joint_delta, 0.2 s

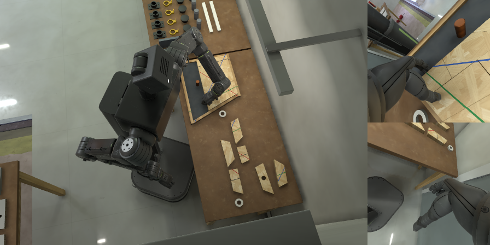R joints -60 4 -2 136 -1 -58 5, 129 -196 92, -32 0 -95, 95 0 -32, 81, tips 13 -10 103, 18 89 104, 3 90 105, -11 90 102, -24 88 86. L joints -9 60 -36 101 66 -70 -128, 228 341 31, 22 11 -97, 84 48 24, 62, tips 12 -3 104, 20 -78 105, 5 -77 105, -9 -34 52, -18 -33 47. Torso joints 928. Base. Camera 373 -447 1645, -15 35 -93, 95 32 -3

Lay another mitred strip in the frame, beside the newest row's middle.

Ri500500500m500500500r500500500 L497508503513503498507501t500502500i500501500m500501500r500500502l501501502 B500500500
